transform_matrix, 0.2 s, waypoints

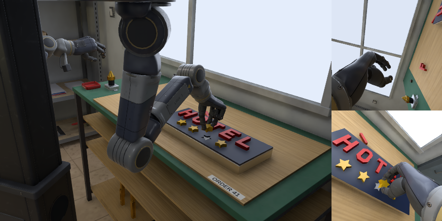R 405 -318 100, 0 0 -100, 83 -56 0, 15, tips 14 27 125, 24 56 126, 7 57 126, -10 43 56, -22 42 51. L 565 211 272, 82 0 -57, -36 78 -52, 22, tips 15 -28 124, 24 -65 126, 6 -65 125, -10 -40 66, -21 -39 60. Base. Camera -502 -443 533, 88 28 -39, 31 -95 1
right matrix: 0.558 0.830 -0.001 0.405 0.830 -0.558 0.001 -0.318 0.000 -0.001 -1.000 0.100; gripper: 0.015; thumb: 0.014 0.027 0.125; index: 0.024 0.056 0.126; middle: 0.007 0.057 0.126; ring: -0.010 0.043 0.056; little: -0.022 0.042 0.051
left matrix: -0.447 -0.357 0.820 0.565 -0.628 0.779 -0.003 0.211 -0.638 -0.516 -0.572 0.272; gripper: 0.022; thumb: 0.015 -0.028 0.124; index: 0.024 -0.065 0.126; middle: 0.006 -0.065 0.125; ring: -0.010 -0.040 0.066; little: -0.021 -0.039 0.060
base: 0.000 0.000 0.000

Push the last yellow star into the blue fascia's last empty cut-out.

right matrix: 0.556 0.831 -0.005 0.404 0.831 -0.556 -0.001 -0.318 -0.004 -0.003 -1.000 0.079; gripper: 0.000; thumb: 0.015 0.042 0.121; index: 0.022 0.048 0.122; middle: 0.006 0.048 0.122; little: -0.021 0.041 0.051
left matrix: -0.451 -0.361 0.816 0.565 -0.624 0.782 0.001 0.211 -0.638 -0.509 -0.578 0.273; little: -0.021 -0.040 0.059
base: 0.000 0.000 0.001
